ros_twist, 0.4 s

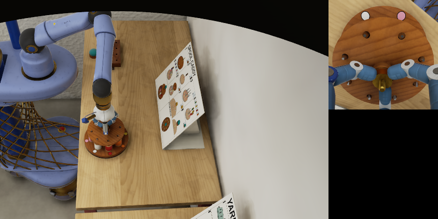R 377 -324 97, 1 -1 -100, -8 100 -1, 21, tips 0 -19 132, 17 6 132, -15 12 133. Base. Camera 464 -1356 1512, 10 62 -78, 100 -6 7

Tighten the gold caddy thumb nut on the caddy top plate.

twist: {linear: {x: 0.000, y: 0.000, z: 0.000}, angular: {x: 0.00, y: 0.00, z: 0.00}}
gripper: {position: 0.028}
thumb: {thumb_x: 0.000, thumb_y: -0.017, thumb_z: 0.006}
index: {index_x: 0.020, index_y: 0.008, index_z: 0.006}
middle: {middle_x: -0.020, middle_y: 0.020, middle_z: 0.010}
cmd_vel: {linear: {x: 0.000, y: 0.000}, angular: {z: 0.000}}
